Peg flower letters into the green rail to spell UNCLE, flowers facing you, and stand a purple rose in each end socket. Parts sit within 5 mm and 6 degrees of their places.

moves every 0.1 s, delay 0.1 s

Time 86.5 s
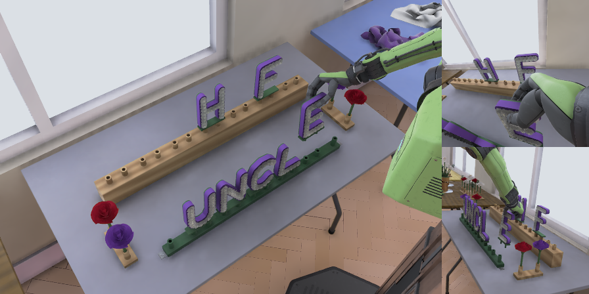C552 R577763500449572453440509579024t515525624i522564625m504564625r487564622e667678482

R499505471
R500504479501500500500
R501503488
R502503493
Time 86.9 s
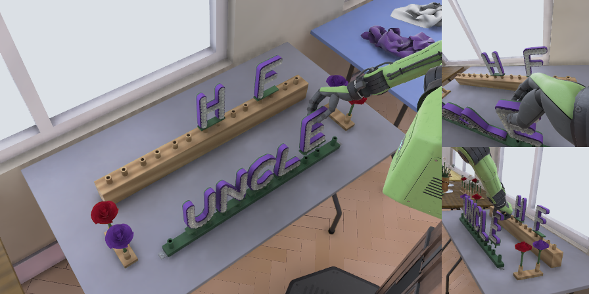C552 R576765487450573454440509580024t515525624i522564625m504564625r487564622e670682478

R502502497500499501500
hold
R500499500500500500500
hold
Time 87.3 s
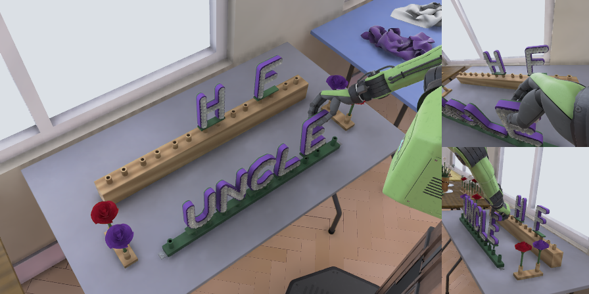C552 R577766485450573454440508579024t515525624i522564625m504564625r487564622e671684477

hold
R503504499500500502500
R506508499501500503500
R506510498501501504500
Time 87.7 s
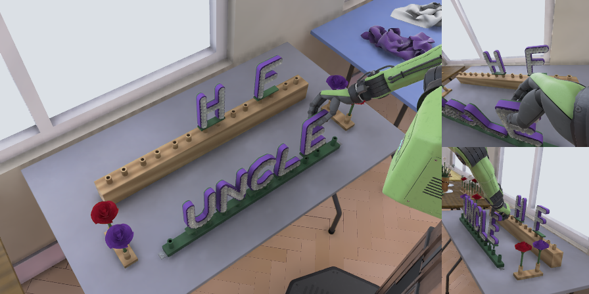C552 R577767485449573454440508579024t515525624i522564625m504564625r487564622e672684476

R505508497501501503500
R503505498501501502500
hold
hold
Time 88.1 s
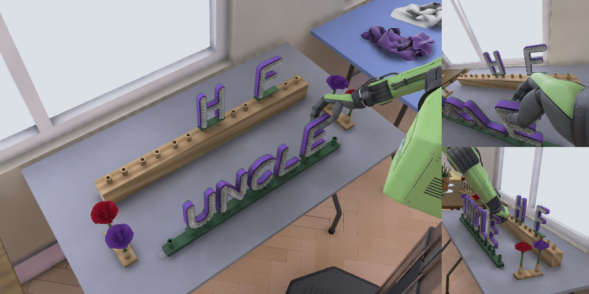C552 R579769485445571456440504580024t515525624i522564625m504564625r487564622e675690471

hold
R502505499501500501500t501537485i498479492m500488496r502494498
R504509498501500502500t501538483i498478491m500488495
R505511497501500503500
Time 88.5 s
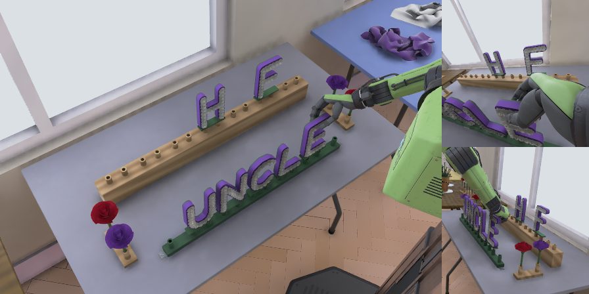C552 R579770485445571456440503580024t516526624i522564625m504564625r488564622e675691470

R505511498502501503500r500495499
R505513499503502502500
R504514500503503501500
R503511500501503501500
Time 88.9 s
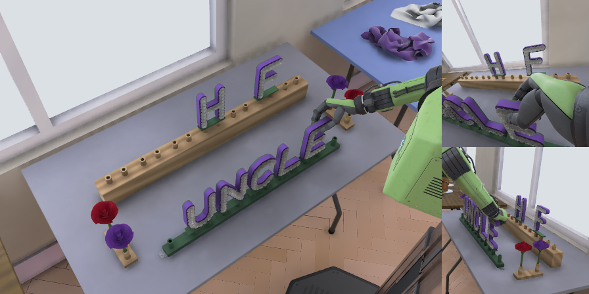C552 R580773484441570459441498581023t516526624i520564625m504564625r488564622e677697465

hold
hold
hold
R501502500500500499500t500529489i500482494m501490496
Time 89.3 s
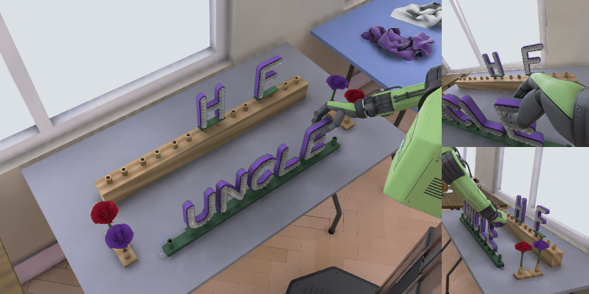C552 R581775484439569461443496582023t516526624i520564625m504564625r489560621e677700462

R500501499t500510498i500494499m500496499r500499500
R500501499499499500500t500499500i500501500m500501500r500501500
R500500500t500498500i499502500m500502500r500503500
R501498501499499500500t500498500i500503500m500503500r500504500
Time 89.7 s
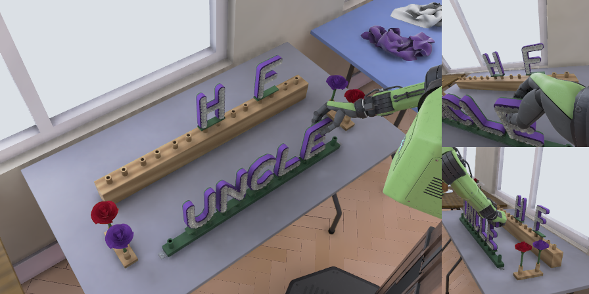C552 R580775483440569460442497581026t516525624i521565625m504565625r488560621e677700462

R501495501499499500500t500497500i500504500m500504500r500505500
R501490501497497500500t499490500i500512500m500512500r500515500
R500485502494495501500i500511500m500512500r500516500
R499478508490493502500t499493500r499513500
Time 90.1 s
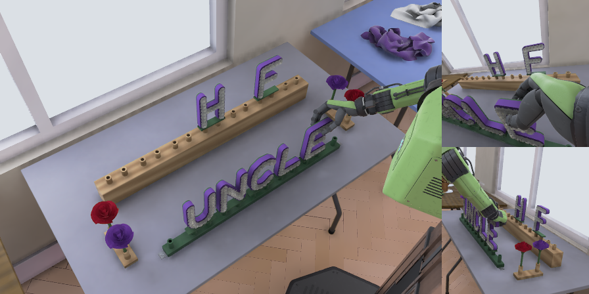C552 R581774484440568457440499580036t516520624i520571625m504571626r488567621e677697465

R499474517487492504500t500498500
R504477531488494504500
R511483543491499503500t500501500
R517491549495504501500
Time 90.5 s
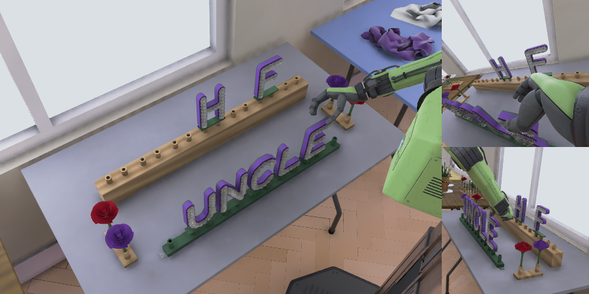C552 R581764490442557441433507573051t515513624i520579625m504580626r488580621e672687475

R521496549499507500500i501500500
R525501547501509500500
R527503546503510500500
R530505544503511499500
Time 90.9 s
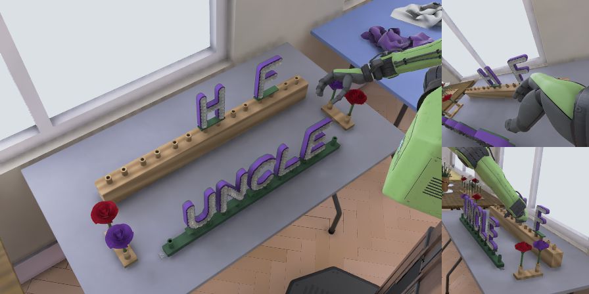C552 R590761510438554444438510578050t515514624i521579625m504580626r487580621e669686478

R532505543504512498500
R534504541504512498500
R536503540503513498500
R537499539503513498500
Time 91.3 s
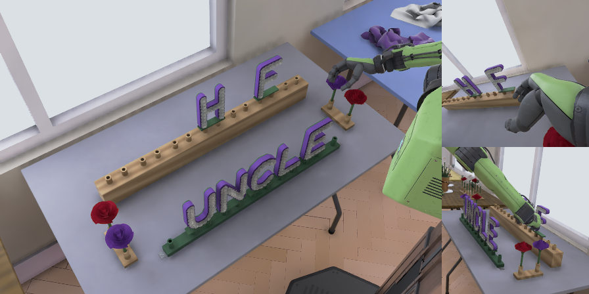C552 R603763528431558457451507587050t515514624i521579625m504580626r487580621e669689477

R537496538503513499500
R536492538503513499500
R535491536503513499500
R529492529504511499500
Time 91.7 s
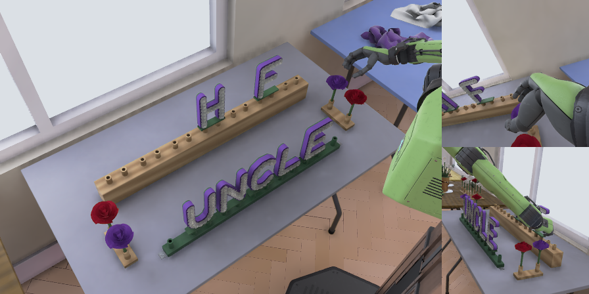C552 R619762544425560472468505595050t515514624i521579625m504580626r487580621e667691477

R521495520503509500500
R511498510502505500500
R504499503
R500500500
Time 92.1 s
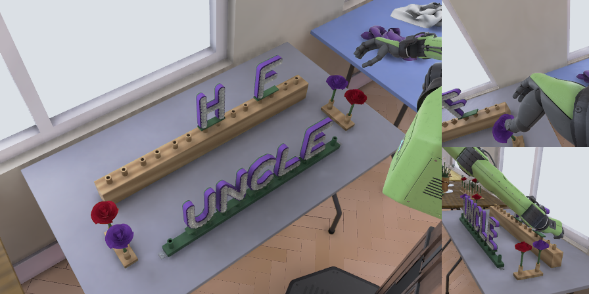C552 R628760554423562484480501598050t515514624i521579625m504580626r487580621e665693478

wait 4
R499500500
hold
hold
hold
R500501500
R500505500e500505500
R500511500e500511500
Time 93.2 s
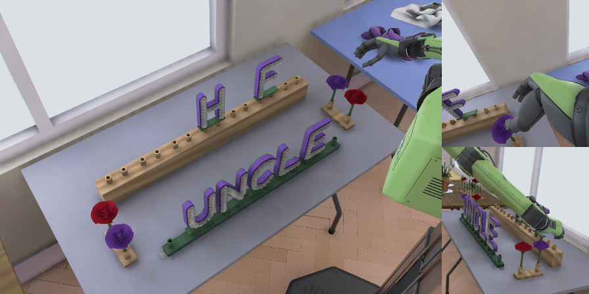C552 R628760554423562484480501598050t515514624i521579625m504580626r487580621e665693477

R500518500e500518500
R500523500e500522499
R500529500e500526498
R500529500e500527498
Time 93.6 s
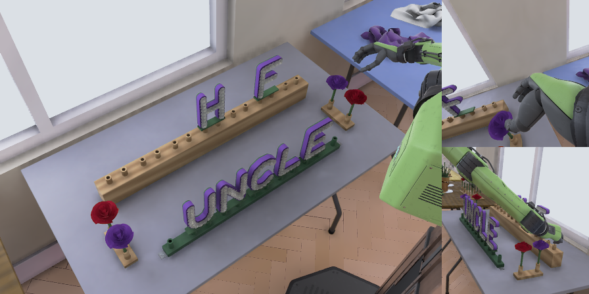C552 R628767554423562484480501598050t515514624i521579625m504580626r487580621e665700477

R499528500e500526499
R500524501e500524500
R500525501e500524500
R500524501e500523500
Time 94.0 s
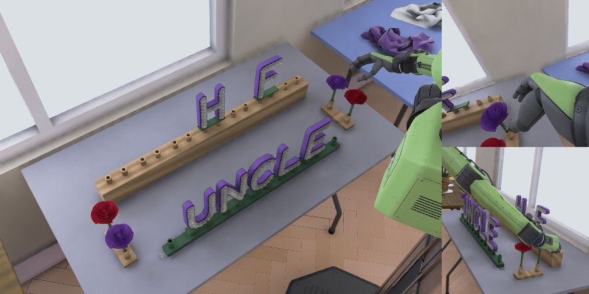C552 R628778553423562485481500598050t515514624i521579625m504580626r487580621e665711477

R500525501e500524500
R500525501e500524500
R500525501e500524500
R500524501e500523500
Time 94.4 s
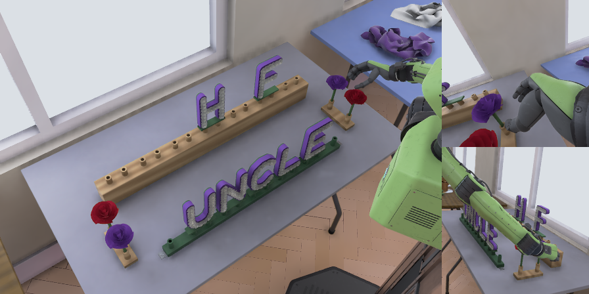C552 R628789554423562485481500598050t515514624i521579625m504580626r487580621e665723477

R500524501e500523500
R500524501e500523500
R500520501e500521501
R500514501e500517502
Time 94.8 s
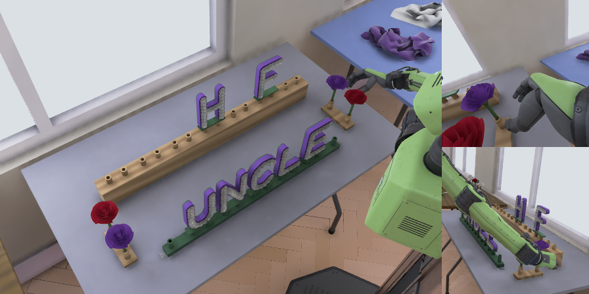C552 R628799554423562485481500598050t515514624i521579625m504580626r487580621e665733477

R500507501
hold
hold
hold
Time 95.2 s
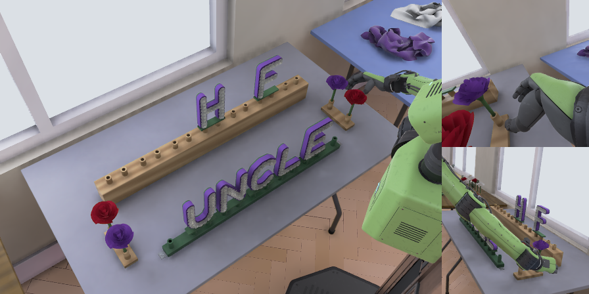C552 R628802554423562484480501598050t515514624i521579625m504580626r487580621e665735478

hold
R498501500t500501500i500499500m500499500
R491500498500499501500t500505500i500495500m500495500r500495500
R482499495499498503500
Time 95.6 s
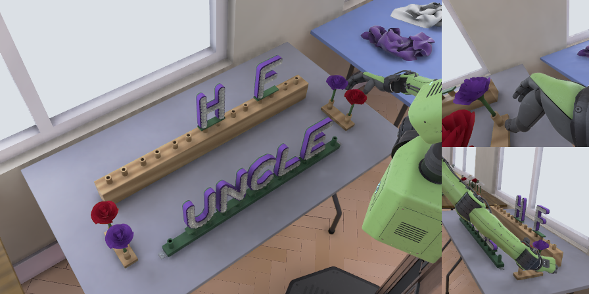C552 R628802554423562484480501598049t515515624i521579625m504579626r487580621e665735477

R472499493499497505500t500505500i500495500m500495500
R467499491499496505500t500504500i500495500m500495500r500495500
R471499492499497504500i500495500m500495500
R479499493499497503500t500503500i500495500m500495500r500496500
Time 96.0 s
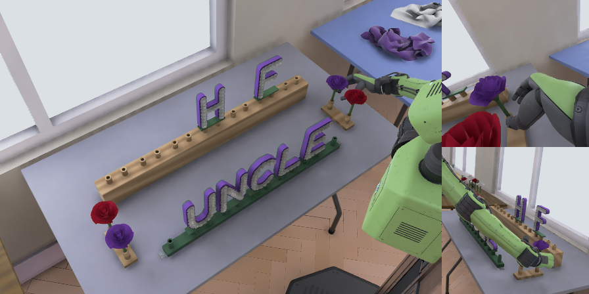C552 R615801551420556480476500597036t515521624i521571625m504572626r487573621e664736477

R487500495t500504500i500495500m500494500r500496500
R491500496500499501500i500495500m500494500r500496500
Rt500504500i500495500m500494500r500496500
Rt500504500i500495500m500494500r500496500
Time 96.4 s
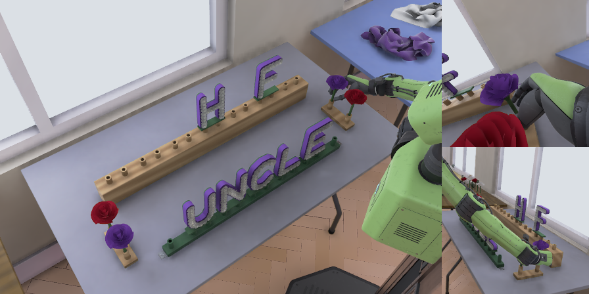C552 R611801549419555478473500596026t515524624i521566625m504565626r488569621e664736478

Rt500504500i500495500m500494500r500496500
Rt500504500i500495500m500494500r500496500
Rt500504500i500495500m500494500r500496500
Rt500504500i500495500m500494500r500496500
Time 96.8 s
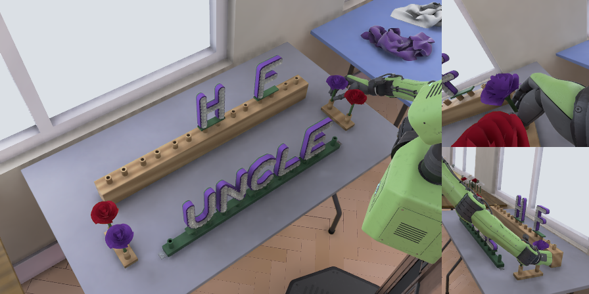C552 R611801549419555478474500596014t515529624i521559626m504557626r488563621e664736477

Rt500505500i500495500m500494500r500496500
Rt500505500i500494500m500499499r500496500
Rt499505500i500494500r500496500
Rt500501500i500498500m500496499r500494500
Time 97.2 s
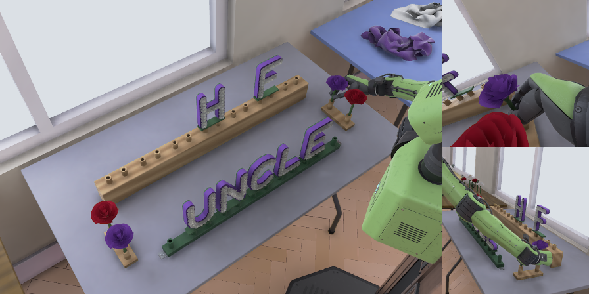C552 R611801549419555478474500596006t515534625i522553626m504556626r488558621e664736477

Rt500505498i499497498m500494498r500489500
Rt501511496i499494496m501493497
Rt501515495i499493496m501493497
R500496499500499500500m501494498
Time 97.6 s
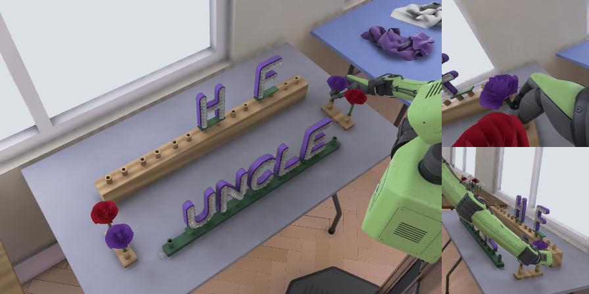C552 R610801549419555478474500596003t515534624i521551626m504554626r487548621e664736478

R500492499500498500500t501513496
R500487500500496500500t501511496m500492497
R500483500500495500500t500506498i500497499m500493497
R500481501499495500500
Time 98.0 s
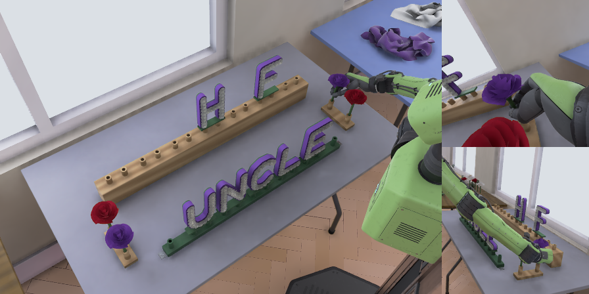C552 R610798549420555474470500595001t516537624i521551624m504555626r488547621e664735478

R499480501499495500500i500498499
R493480499499494500500t501507498m500494497
R485479497499493499500
R470481492499492498500t500507498i500497499m500496498r500499500
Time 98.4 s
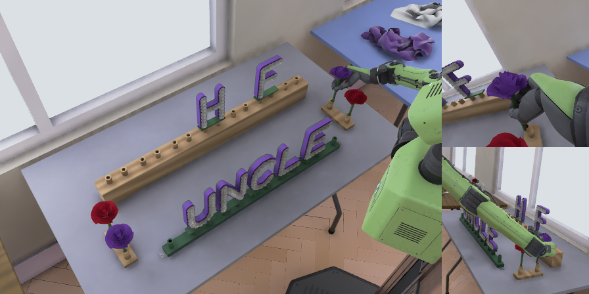C552 R609790549423554467462502592000t516539623i521550624m504550624r488547621e664729481

R458483485500491498500t500506498m500499500r500504500
R453488477500490498500t500504499r500502500
R453492471500491499500i499497499r500503500
R456496467499491499500t501505498i499496499m500499500
